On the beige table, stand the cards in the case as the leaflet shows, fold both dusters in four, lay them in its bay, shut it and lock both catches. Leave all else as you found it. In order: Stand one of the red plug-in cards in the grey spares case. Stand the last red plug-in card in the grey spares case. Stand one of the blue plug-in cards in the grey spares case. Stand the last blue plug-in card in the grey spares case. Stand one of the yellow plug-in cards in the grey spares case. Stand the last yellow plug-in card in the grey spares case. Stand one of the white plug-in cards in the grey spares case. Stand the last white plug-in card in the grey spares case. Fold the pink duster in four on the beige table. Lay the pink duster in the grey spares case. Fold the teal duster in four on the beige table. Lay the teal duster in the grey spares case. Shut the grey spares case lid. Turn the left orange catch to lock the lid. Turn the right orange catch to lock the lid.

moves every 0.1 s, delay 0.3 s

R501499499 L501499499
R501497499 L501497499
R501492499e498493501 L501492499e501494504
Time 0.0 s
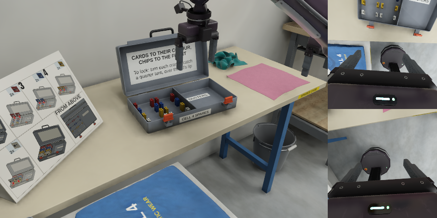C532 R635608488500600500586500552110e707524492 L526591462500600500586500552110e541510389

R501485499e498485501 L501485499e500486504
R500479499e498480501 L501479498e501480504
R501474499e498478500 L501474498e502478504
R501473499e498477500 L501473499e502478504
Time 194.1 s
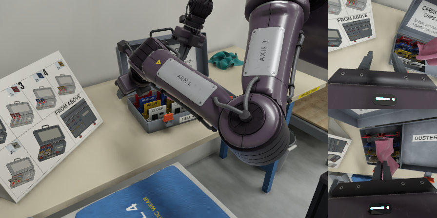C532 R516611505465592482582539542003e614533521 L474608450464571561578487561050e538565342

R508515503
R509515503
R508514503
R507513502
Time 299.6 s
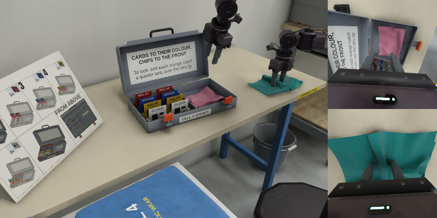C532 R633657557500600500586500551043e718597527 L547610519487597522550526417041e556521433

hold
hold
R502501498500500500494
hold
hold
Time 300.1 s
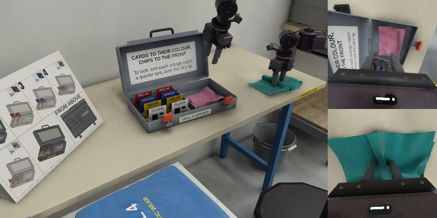C532 R633657557500600500586500551038e719597527 L547610519487597522550526417041e556521433

R503501499
R503501498500500500494
hold
hold
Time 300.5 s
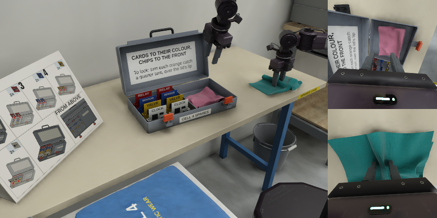C532 R633657557500600500586500551032e719597527 L547610519487597522550526417041e556521433

hold
R502501499499500500494
R502501498
hold
R503501498
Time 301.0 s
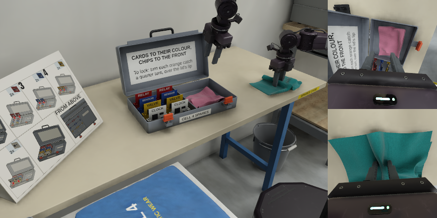C532 R633657556499600500586500551020e719597527 L547610519487597522550526417041e556521433

R503501499500500500494
R502501498
R502501498500500500493
R503501498500500500493
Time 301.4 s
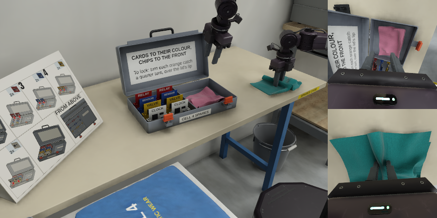C532 R633657556499600500586501551014e719597526 L547610519487597522550526417041e556521433

hold
hold
hold
hold
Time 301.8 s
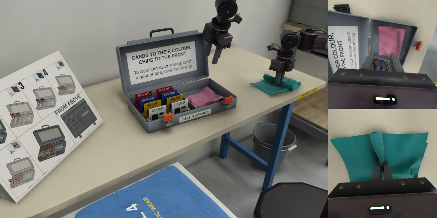C532 R634657556499600500586501551006e719597526 L547610519487597522550526417041e556521433

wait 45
R502501498
hold
R503501498
R503501498
R503501498
R503501498
hold
hold
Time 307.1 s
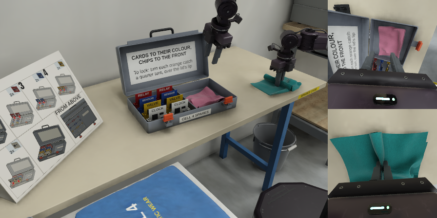C532 R634657555499600500586501551006e720597526 L547610519487597522550526417041e556521433

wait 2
R502500499
R502499499
R502498499
R501498499
R501498499
R501497499
R501497500
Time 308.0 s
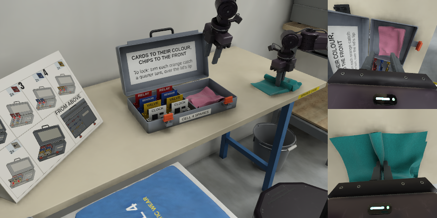C532 R634657555500600500586500551006e720597526 L547610519487597522550526417041e556521433

R501496500
R501494500
R502492500
R502492500
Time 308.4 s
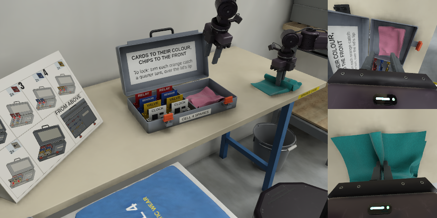C532 R634656555500600500586500551006e720597526 L547610519487597522550526417041e556521433

R501492499
R501492499
R501492500
R501490501
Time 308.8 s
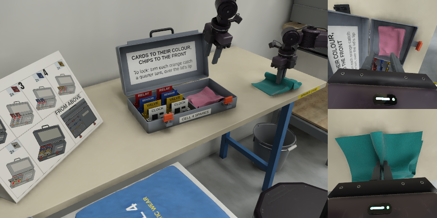C532 R634653555500600500586501551006e720597525 L547610519487597522550526417041e556521433

R500488501
R500486501
R500485501
R499484502
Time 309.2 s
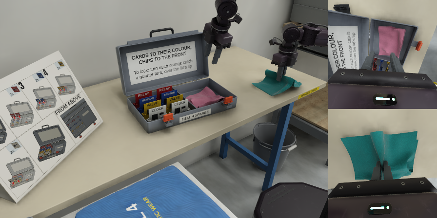C532 R634649555499600500586501551006e720597525 L547610519487597522550526417041e556521433

R499485502e491500498
R500485502e491500497
R500485501
R500484501
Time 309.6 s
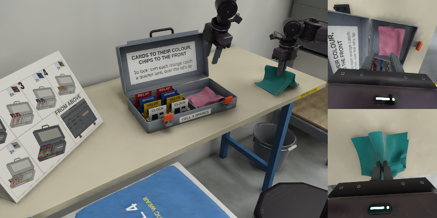C532 R633642556499600500586501551006e717597524 L547610519487597522550526417041e556521433

R500484502
R500485502
R499485501
R499485501
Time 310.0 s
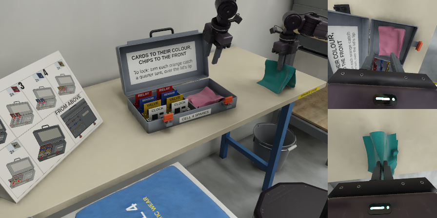C532 R633636557499600500586501551006e715597523 L547610519487597522550526417041e556521433

R500485502
R500488501
R500491501
hold
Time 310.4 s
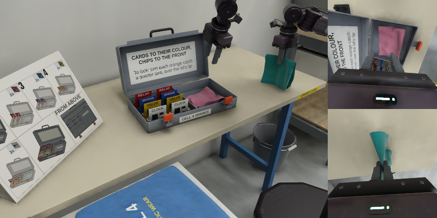C532 R632629558500600500586501551006e712597523 L547610519487597522550526417041e556521433

R502498500
hold
hold
hold
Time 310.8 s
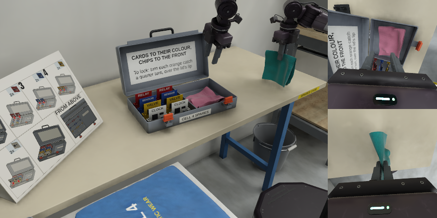C532 R631626558500600500586501551006e711597523 L547610519487597522550526417041e556521433

hold
hold
hold
hold
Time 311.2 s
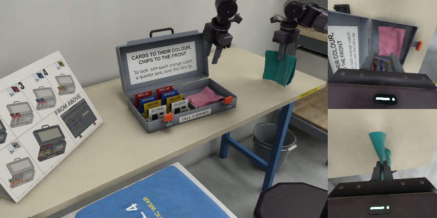C532 R632626558500600500586501551006e711597523 L547610519487597522550526417041e556521433

hold
hold
hold
hold
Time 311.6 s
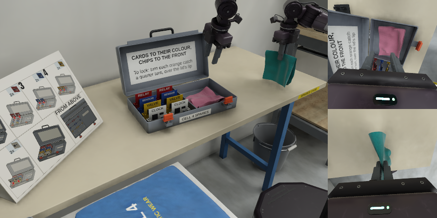C532 R632626558500600500586501551006e711597523 L547610519487597522550526417041e556521433

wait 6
R499498502501503501500
R497496504502507502500
R494495506502511503500
R493493508503514503500
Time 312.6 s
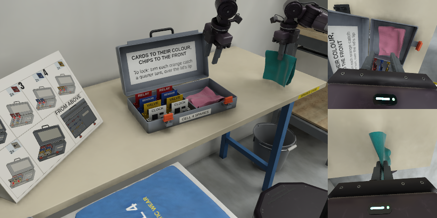C532 R631626558499600500586501551006e711597524 L547610519487597522550526417041e556521433

R492492510503516504500
R492493510503516504500
R493493509504516504500
R493492509504516504500
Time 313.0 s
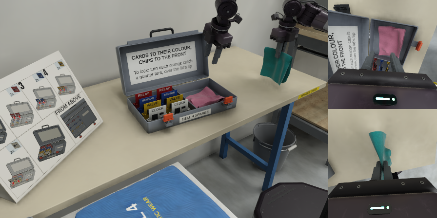C532 R628623562496600504594503534006e711597528 L547610519487597522550526417041e556521433

R492492510503516504500
R492493510503516504500
R492493510503515504500
R493492510503515504500
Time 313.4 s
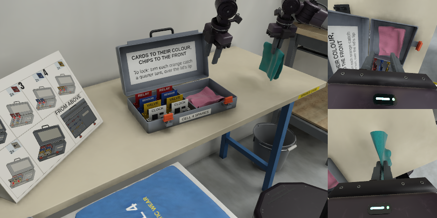C532 R624620566492599511599507510006e710596535 L547610519487597522550526417041e556521433

R493493509503516505500
R493493509503516505500
R492493509502516504500
R492493510500516505500
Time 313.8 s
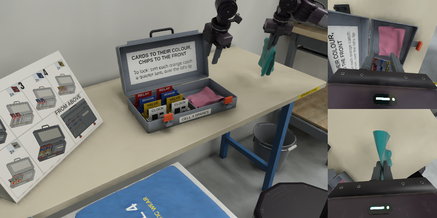C532 R620617571489598518598513486006e709595542 L547610519487597522550526417041e556521433

R492494509499515506500
R493494509500515505500
R493493509500516505500
R492494509500516505500
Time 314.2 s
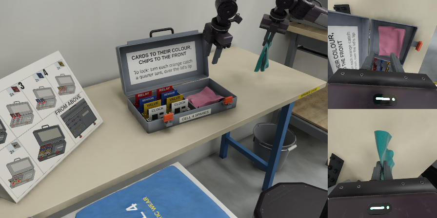C532 R616615575487597523590521463006e706593547 L547610520487597522550526417041e556521433

R492495509500516506500
R492494509499516506500
R492494509499515505500
R492494509500515505500
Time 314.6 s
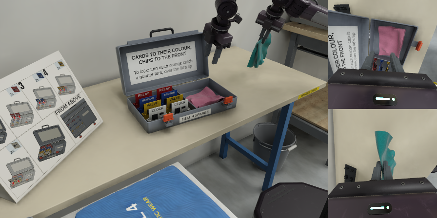C532 R612613579486596526577527442006e703591551 L547610519487597522550526417041e556521433

R493494509500516505500
R493494509500515506500
R495495507500512505500
R497496505500509503500
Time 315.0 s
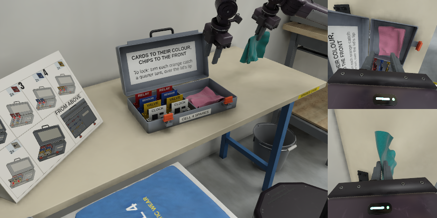C532 R608610584485595528558532425006e699589554 L547610519487597522550526417041e556521433

R499498502
hold
hold
hold
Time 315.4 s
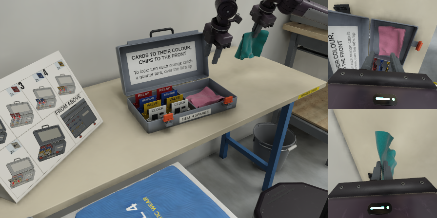C532 R605609587484594531543534416006e697587556 L547610519487597522550526417041e556521433

hold
hold
R501499500
B500502500
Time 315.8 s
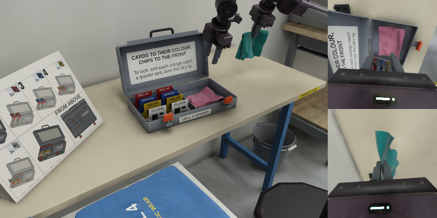C532 R605609587484594531543535417006e697588556 L547610519487597522550526417041e556521433

B499507500
R501499499500501500500 B497514500
B496521500
R500499497500500500500 B495528500
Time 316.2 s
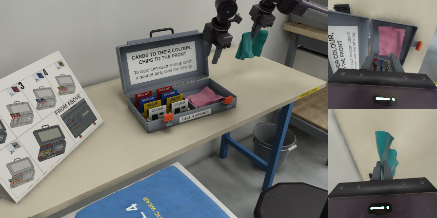C532 R604609587484594531543534417006e696587556 L546610519487597522550526417041e555521432

L499500497500500500500 B494535500
B493541500
R500499499 B492545500
L501499500 B492548500
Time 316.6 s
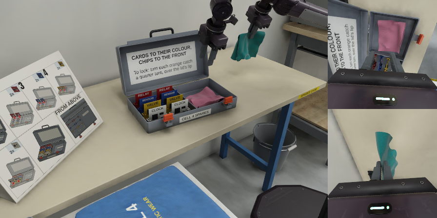C532 R597609579484594530542534416006e687587547 L539610512487597522550526417041e546521424

B491551500
B491553500
B491554500
B491554500
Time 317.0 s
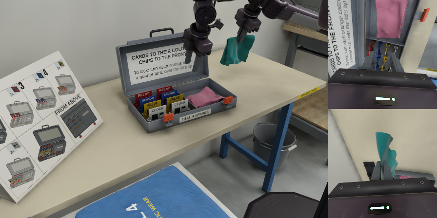C532 R581609566484594531543534416006e670587533 L522610499487597522550526417041e530521410

B490553500
B491551500
B492547500
B493543500
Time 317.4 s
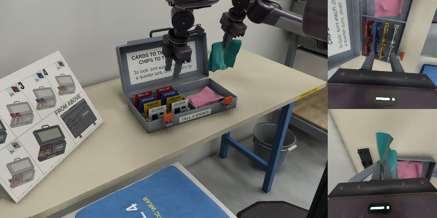C532 R562609550485594531543534416006e652587517 L504610483487597522550526417041e511521394

B493537500
B494532500
B496525500
B497519500
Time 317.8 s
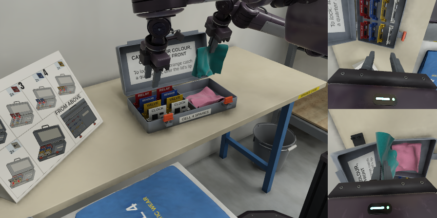C532 R546609536485594531543534416006e637588504 L488610469487597522550526417041e496521382

B498511500
hold
hold
B500500500
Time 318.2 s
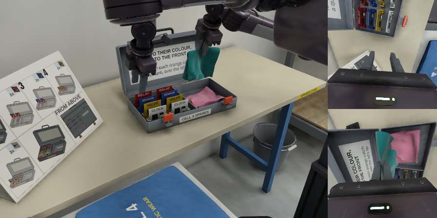C532 R538609529485594531543534416006e630588499 L480610462487597522550526417041e489521376

hold
hold
hold
hold
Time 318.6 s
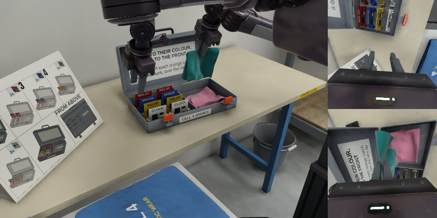C532 R539609530484594530542534416006e630588499 L481610463486597522549526417041e489521376

hold
hold
hold
hold
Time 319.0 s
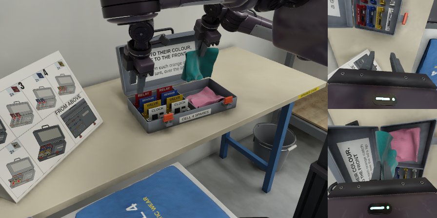C532 R538608529485594531543534416006e630587499 L480610461487597522550526417041e489521376

hold
hold
hold
hold
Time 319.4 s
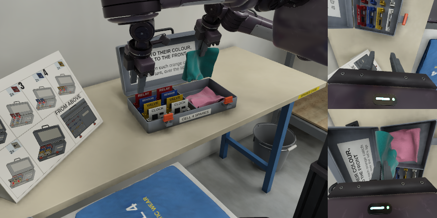C532 R538609529484594531542534416006e630587499 L480610462487597522550526417041e489521376

hold
hold
hold
hold
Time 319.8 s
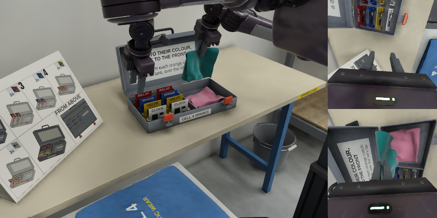C532 R538609529484594531542534416006e630587499 L480610462487597522550526417041e489521376

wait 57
R501502501
R501504502
R500507504501500501500
R499509505
R500510506
R499510506501500501500
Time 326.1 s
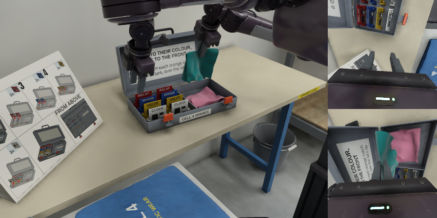C532 R538610530484594531543535416006e630588498 L480610462487597522550526417041e489521376

R499511506
R500510505501500501500
R500510504
R501510503501500500500
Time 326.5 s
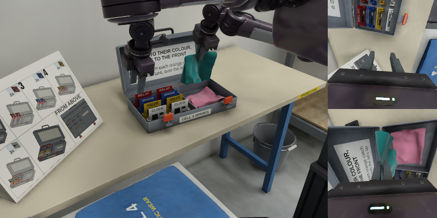C532 R537615533483593532542536417006e630588497 L480610462487597522550526417041e489521376

R501509501502500501500
R502510499502500501500
R503510497502500501500
R504510495502500502500
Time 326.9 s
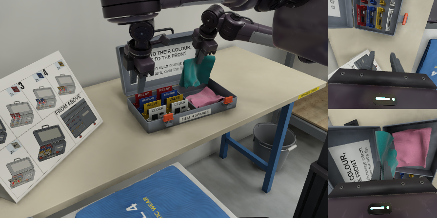C532 R536620534483593533542537417006e631589496 L480610462487597522550526417041e489521376

R505509493502500502500
R505509493502500501500
R505508493502500501500
R506508492
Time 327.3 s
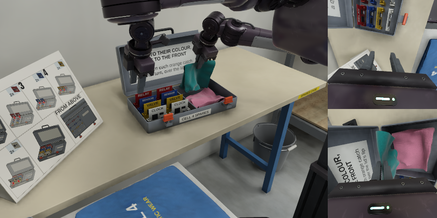C532 R537625533481591536541541419006e635590496 L480610462487597522550526417041e489521376

R506507491501500501500
R506506490502500501500
R506506491
R506506491501500501500
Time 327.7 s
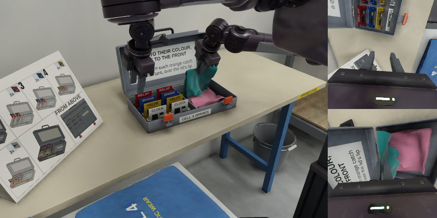C532 R539629530480590538541543420006e638591496 L480610462487597522550526417041e489521376

R506506490501500501500
R506506491502500500500
R506506491
R506506491501500501500
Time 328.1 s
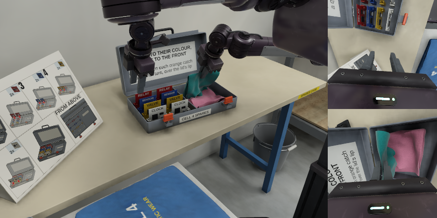C532 R541632525479589540540546421006e641591497 L480610462487597522550526417041e489521376

R506507491501500501500
R505507491501500501500
R505506492
R505506492
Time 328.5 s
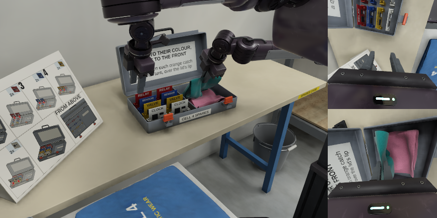C532 R543635522478588542540547422006e644591498 L480610462487597522550526417041e489521376

R505506492
R505506493
R505506493
R505506492
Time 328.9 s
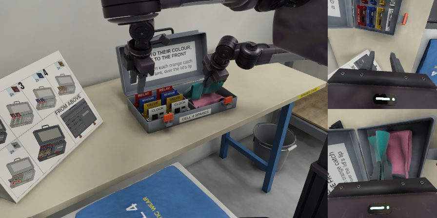C532 R545638518478588543540548422006e645591498 L480610462487597522550526417041e489521376

R505506492
R505507492
R505507493
R505507493
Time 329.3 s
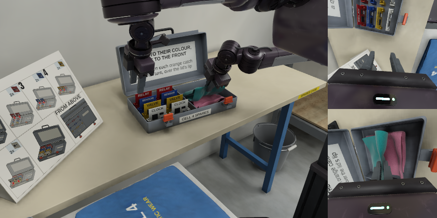C532 R546641515478588543540548422006e647591498 L480610462487597522550526417041e489521376

R505507493
R505506493
R504504494
R503503496
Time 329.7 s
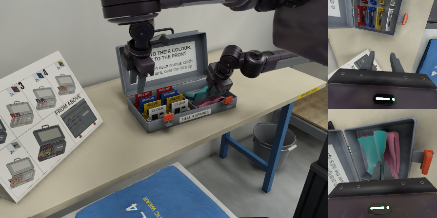C532 R548644512478588543540548422006e648592497 L480610462487597522550526417041e489521376

R502502498
hold
hold
hold
